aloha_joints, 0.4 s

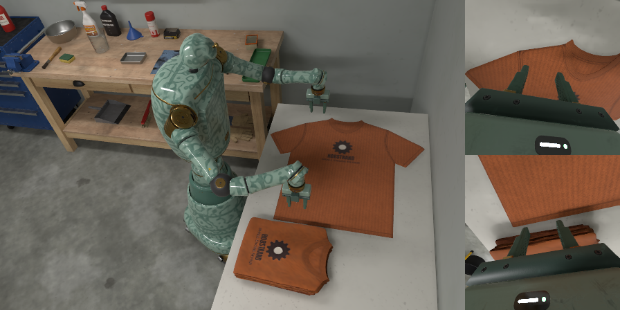R joints 62 39 -53 74 101 -117 -25, 553 -318 104, -1 1 -100, 100 0 -1, 54. L joints 53 28 -32 76 93 -135 -19, 553 295 106, 0 1 -100, 100 -1 0, 54. Torso joints 352. Base. Camera 765 -1321 1486, -29 64 -71, 95 28 -14
[0.917, 0.485, -0.554, 1.324, 1.621, -2.360, -0.340, 0.49, 1.085, 0.679, -0.929, 1.294, 1.761, -2.041, -0.444, 0.49, 0.352, 0.000, 0.000, 0.000]

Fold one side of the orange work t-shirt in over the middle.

[0.862, 0.452, -0.548, 1.229, 1.436, -2.166, -0.520, 0.49, 1.017, 0.630, -0.918, 1.193, 1.623, -1.898, -0.579, 0.49, 0.352, 0.000, 0.000, 0.000]
